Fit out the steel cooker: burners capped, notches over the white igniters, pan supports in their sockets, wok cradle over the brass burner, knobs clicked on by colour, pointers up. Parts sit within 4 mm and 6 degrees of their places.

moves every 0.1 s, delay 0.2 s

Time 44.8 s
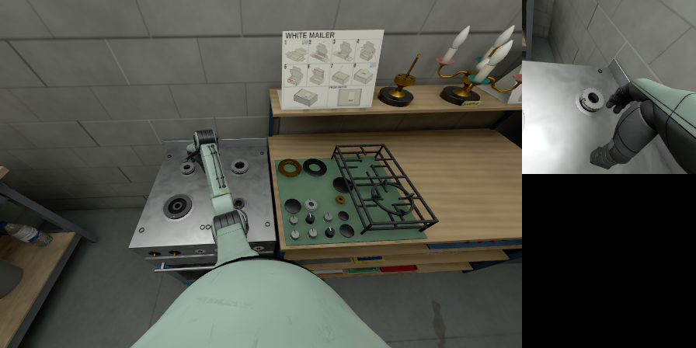C550 R429670401500600501436499577088t519503649i531610650m508609650r487548579e478642304 E499550

R552499479499503500500
R552500479499504499500
R552500478499504499500
R552500478499504499500
R552500479499504499500
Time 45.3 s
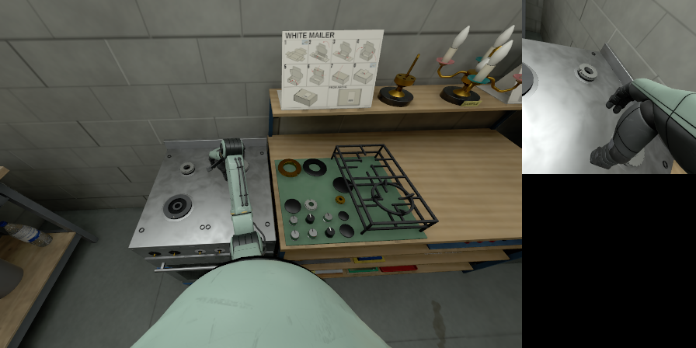C550 R460669388500600501442499582088t519503649i531609650m509609650r487548580e491653292 E499550

R552501479499504500500
R552502479499504500500
R552502479499504499500
R553502479499504499500
R552502479499504500500
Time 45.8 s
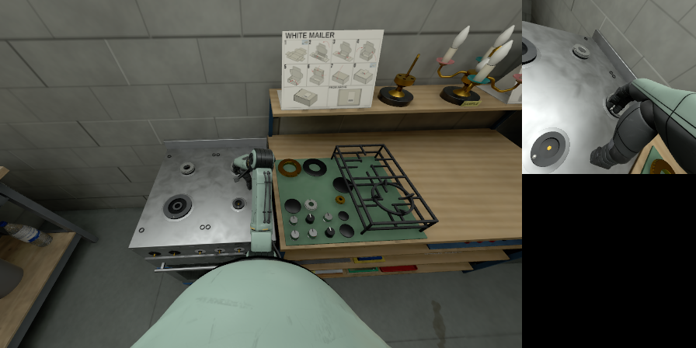C550 R485670378500600502448498586088t519503649i531609650m509609650r487548580e502659281 E499550

R552503478499504500500
R552503479499504499500
R552503479499504499500
R552503480500505500500
R549505480500505500500
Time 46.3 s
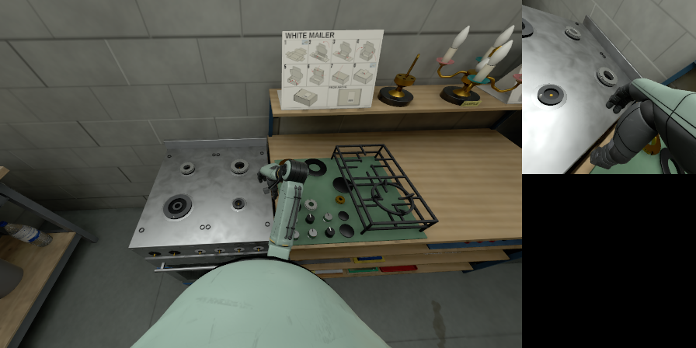C550 R516671365499600501456498590088t519503649i531609650m509609650r487548580e511661273 E499550

R542508482499504500500
R535511486499503499500
R525516490
R516520494
R508514497
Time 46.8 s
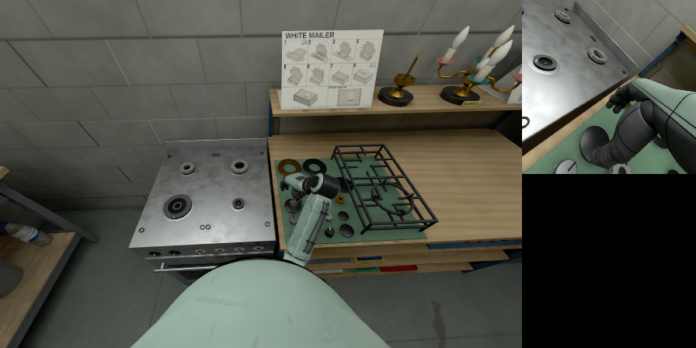C550 R535676358499600501461498592088t519503649i531609650m509609650r487548580e515663267 E499550

hold
R500500500
hold
R500501500
R500507501
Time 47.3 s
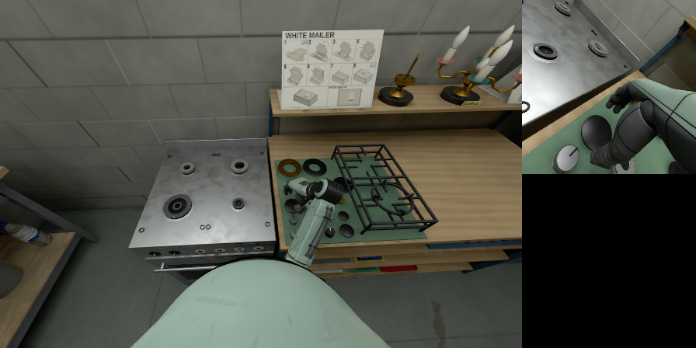C550 R537679357500600501461499592088t519503649i531609650m509609650r487548580e515663265 E499550

R500514502
R500518502
R500518501t500502500i500498500m500498500
R500515500t500506500i500495500m500495500
R500510500t500509500i500492500m500492500
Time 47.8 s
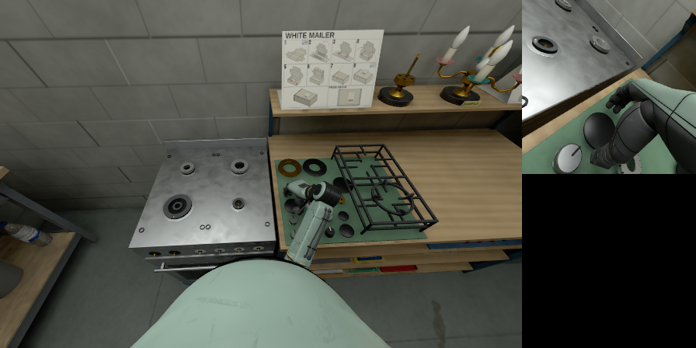C550 R537687357500600501461499592087t519503649i531609650m509609650r487548580e514664263 E499550

R500505500t500510500i500490500m500490500
Rt500501500i499500500m500499500
Rt501514500i499496500m499495499r500500498
Rt502527498i499489499m499490498r500500496
Rt502536495i499484499m499485497
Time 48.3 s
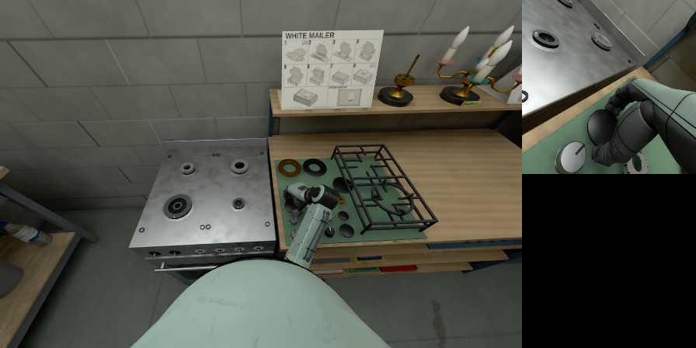C550 R537689358500600501461499592075t519508649i530602650m508602650r487548579e514664263 E499550

R500501501r500500496
R499494501t502536494i499482498m500484497r500500497
R499485501m500483497r500500497
R500478501i499481498r500501497
R500478500r500501497
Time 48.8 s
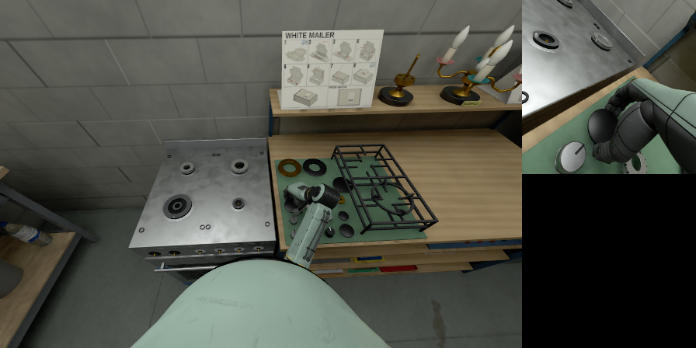C550 R537685357500600501461499592070t519512649i531600650m508600649r487549573e514664263 E499550

R500487499
Rr500501497
hold
hold
R490495504r499502499
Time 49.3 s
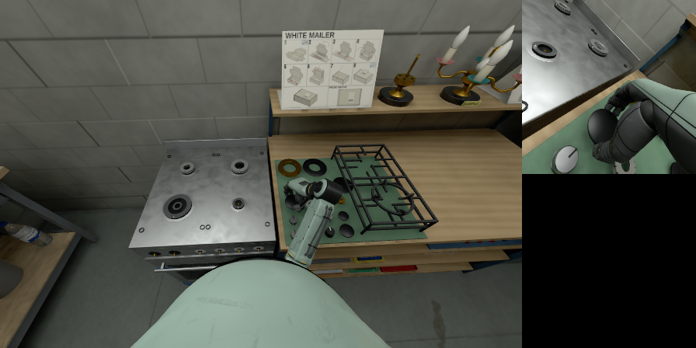C550 R537680357500600501461499592070t519512649i531600650m508600649r487550568e515663265 E499550

R478491509
R465489514
R457488517
R453489519501502500500
R452492519501504501500
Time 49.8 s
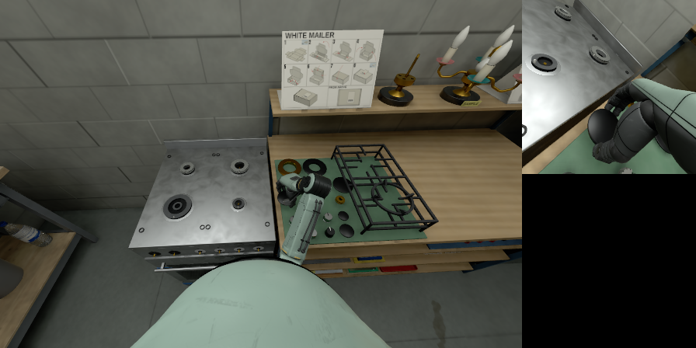C550 R523676363500600501461499592070t519512649i531600650m508600649r486552567e512663268 E499550

R451494519500506501500
R451495519500506500500
R450496520501506500500
R450497520501506501500
R451498520501506501500
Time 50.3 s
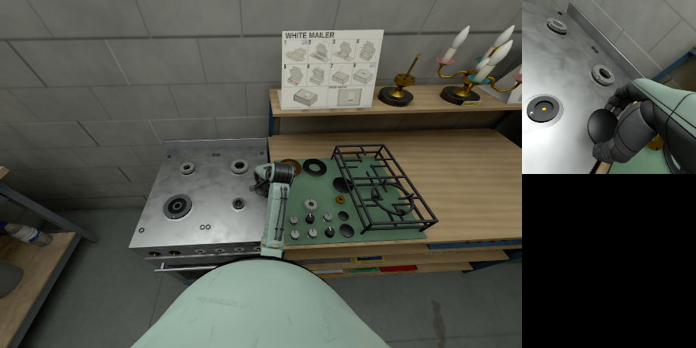C550 R496673374500600501471499596070t519512649i531600650m508600649r486552568e503662273 E499550

R451497519501506500500
R451497519501506500500
R451498520501506500500
R451499520500506501500
R451499520500506501500
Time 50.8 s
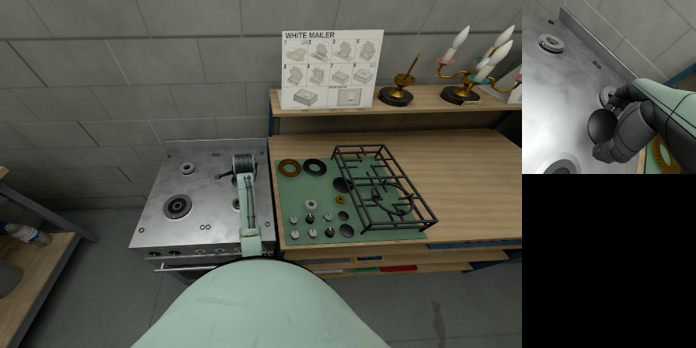C550 R469673385501600501482499598070t519512649i531600650m508600649r486552568e492658282 E499550

R451499519501506500500
R451500519501506500500
R451500520501506500500
R451501520501506500500
R452501520501506501500
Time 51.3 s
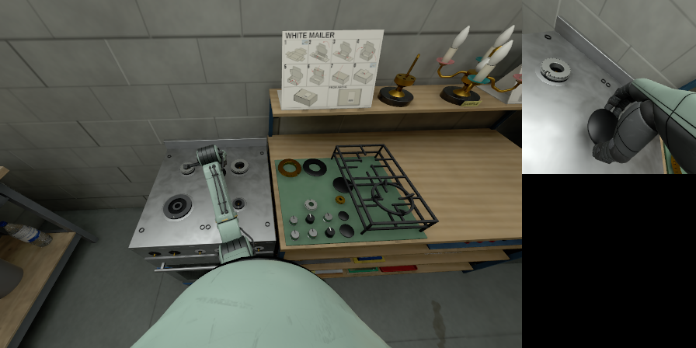C550 R441673395501600501494499600070t519512649i531600650m508600649r486552568e478650292 E499550

R453501519501506501500
R456501518501506500500i497481498m501483497
R460501516501506500500
R465501515501506501500
R470501513500506501500
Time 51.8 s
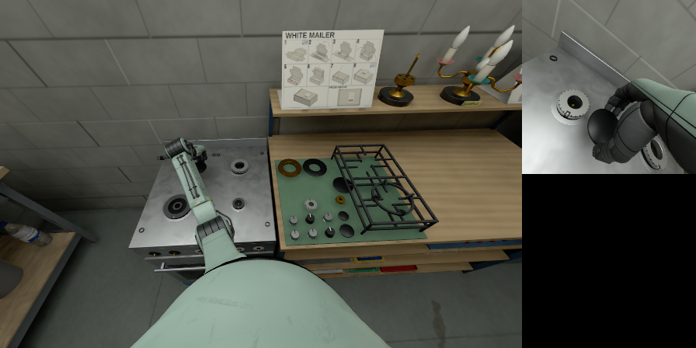C550 R416674405501600501505499600070t519511649i531600650m509600649r486552568e462636302 E499550

R473502512500504500500
R476503511501502500500
R482504508
R490504505
R497502503
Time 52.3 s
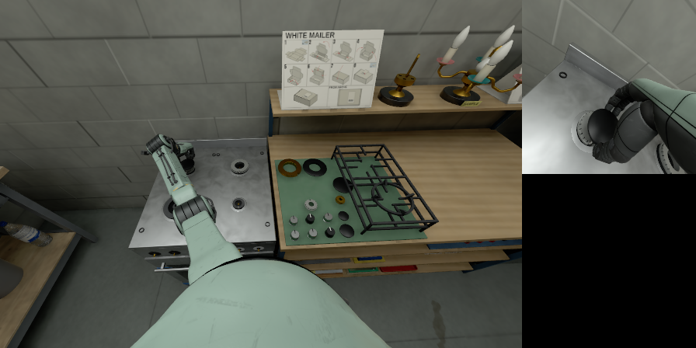C550 R401676411501600501512499599070t519511649i531600650m509600649r486552568e451621309 E499550

R500500501
hold
hold
R501506500
R502512501
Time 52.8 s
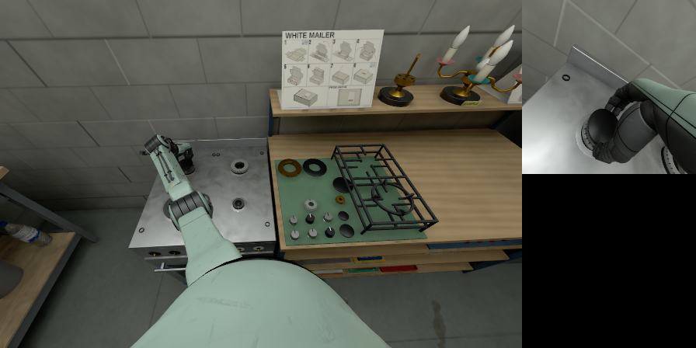C550 R400677412500600502512498599070t519511649i531600650m509600649r486552568e450620310 E499550

R503513501
R501509500
R500505499
hold
hold
